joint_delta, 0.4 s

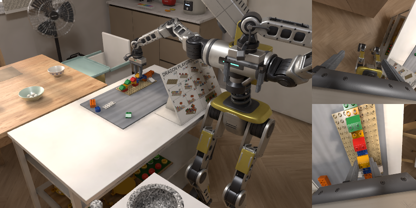R joints 82 126 -121 61 -65 61 -71, -51 -722 82, 0 0 -100, -2 -100 0, 30. L joints 144 42 -103 112 135 -98 69, 308 146 446, 0 0 -100, 0 -100 0, 110. Torso joints 410. Base. Camera 1193 533 924, -64 -57 -52, -66 75 -1

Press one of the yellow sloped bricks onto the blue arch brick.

R508495490494500496499470 L500499500500500500500500 B500500500
